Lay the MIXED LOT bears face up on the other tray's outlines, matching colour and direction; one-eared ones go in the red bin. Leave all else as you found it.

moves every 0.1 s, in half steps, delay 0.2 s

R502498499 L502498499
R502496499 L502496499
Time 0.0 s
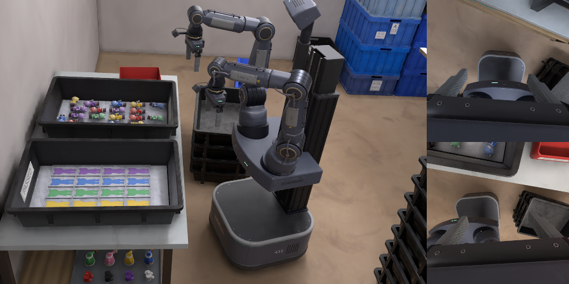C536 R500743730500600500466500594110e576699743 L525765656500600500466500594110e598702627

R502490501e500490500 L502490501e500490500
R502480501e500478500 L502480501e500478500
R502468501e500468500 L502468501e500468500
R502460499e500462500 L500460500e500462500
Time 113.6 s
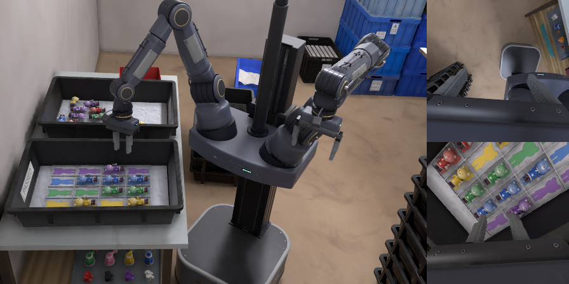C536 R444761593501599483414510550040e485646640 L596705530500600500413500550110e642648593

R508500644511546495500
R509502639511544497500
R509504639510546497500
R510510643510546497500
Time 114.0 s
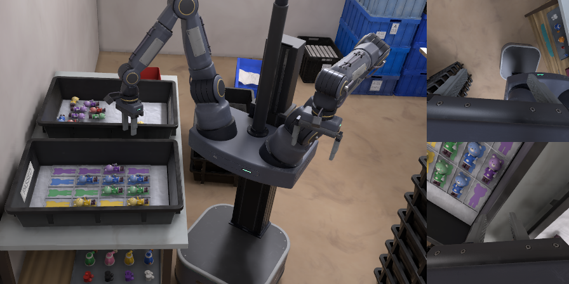C536 R446761623501599489435509576040e491644657 L596705530500600500413500550110e642648593

R508516642510546499500
R507530640512544498500
R508544629510540499500
R504554597506528500500
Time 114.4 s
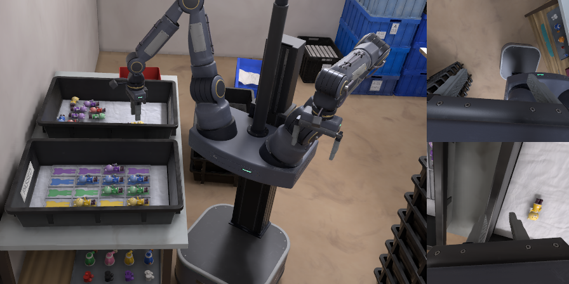C536 R448764652500600495464505593040e495644664 L596705530500600500413500550110e642648593

R501562573507518502500
R499562552504510501500e403542448
R500552529
R502534512501502502500
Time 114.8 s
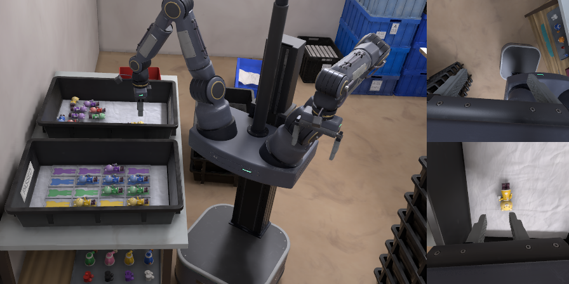C536 R449776671500600500482500598040e476650648 L596705530500600500413500550110e642648593

R503516503
hold
R500498500
hold
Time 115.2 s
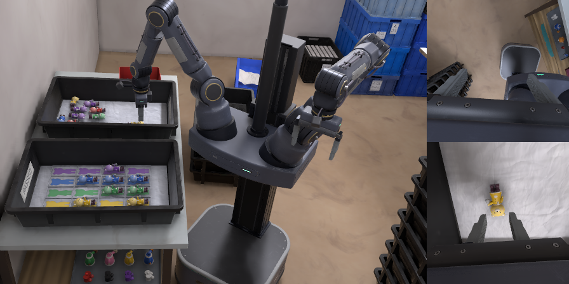C536 R449782673500600500483500599040e471653648 L596705530500600500413500550110e642648593

R500510500
R499532498499498498500
R500546500
R501544502
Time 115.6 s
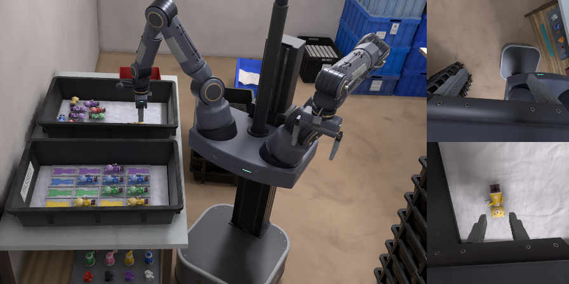C536 R449785673500600500483500599040e468655648 L596705530500600500413500550110e642648593

R501530502500500500484
R500512500
hold
hold
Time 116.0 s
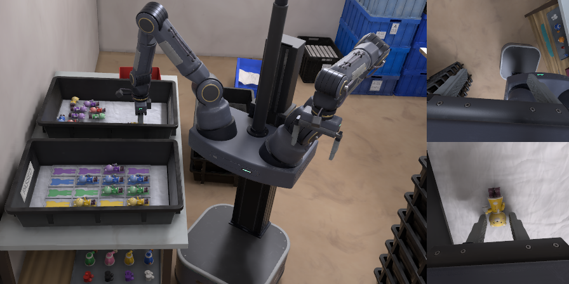C536 R449792673501600500482500598033e462660650 L596705530500600500413500550110e642648593

hold
hold
R502490499501500502492
R502474499
R499450498500498500500
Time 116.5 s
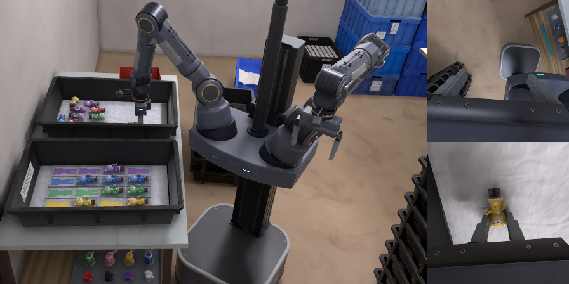C536 R449792673500600500482500598030e462660650 L595705530500600500413500550110e642648593

R499422490500494500500
R498412473500484500500
R498420452499470498500e605446535
R493426437499456498500e607460576
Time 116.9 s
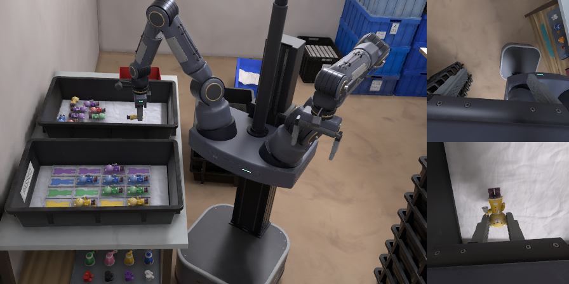C536 R448778670499600500477500597030e477650648 L596705530500600500413500550110e642648593

R490438419500440500500
R488448397500422500500
R485458383502410499500
R483468376500404500500
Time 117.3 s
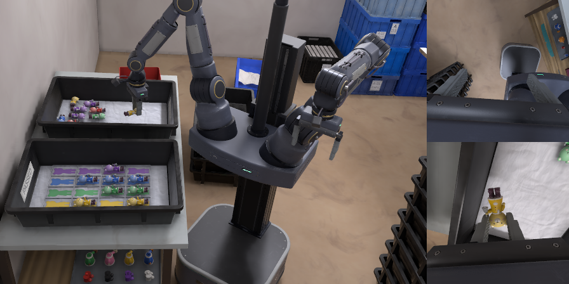C536 R446764653500600500438500579030e494644663 L596705530500600500413500550110e642648593

R484480371498406501500
R486486371498408501500
R484490371498408501500
R483494369498406501500
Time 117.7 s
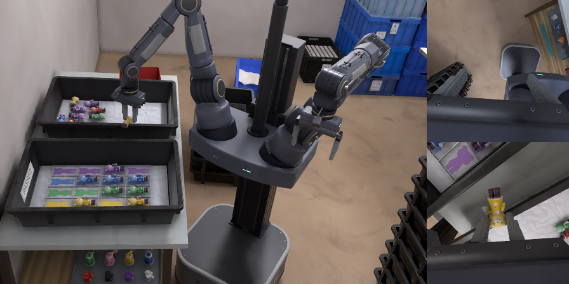C536 R443759626500600501402500521030e490644654 L596705530500600500413500550110e642648593

R485500369499406498500
R486504371499408498500
R484510371498406501500
R484512371496404501500
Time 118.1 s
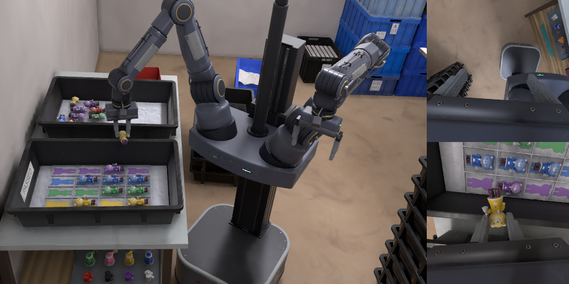C536 R440759598501600501411501455030e483647635 L596705530500600500413500550110e642648593

R485518375498408501500
R483526376498408501500
R484542379498410501500
R485554390498416501500
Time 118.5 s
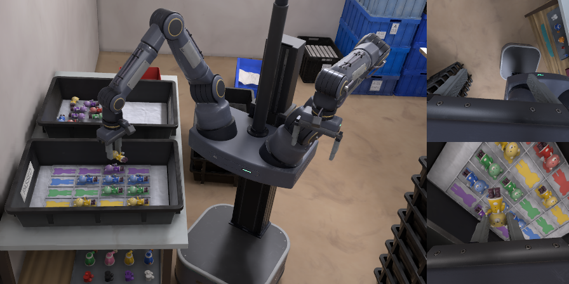C536 R436763571500600501461501408030e475656618 L596705530500600500413500550110e642648593

R487570408498434501500
R490576438498460501500e475566437
R495566468498480501500
R498548486498492501500
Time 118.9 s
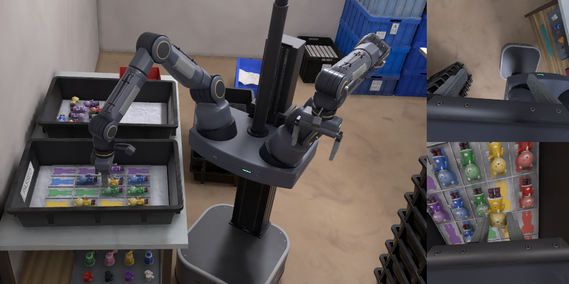C536 R434777551501600501508501400030e467670603 L596705530500600500413500550110e642648593

R498526499
R499510502
hold
hold
